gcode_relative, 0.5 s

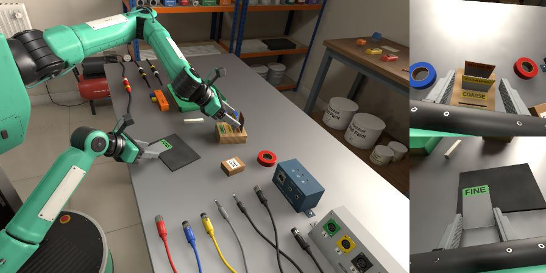R 385 336 15, 24 77 -59, 96 -30 0, 50. L 561 568 85, 62 49 -62, 62 -78 0, 73. Camera 816 -135 580, -35 70 -62, 86 50 7

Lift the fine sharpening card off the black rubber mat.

T1 G91 G1 X-0.1 Y0.3 Z22.0 A0.1 B-0.4 C0.5 S42.0
T2 G91 G1 X-10.3 Y-7.6 Z26.7 A-0.5 B-0.1 C0.1 S72.9
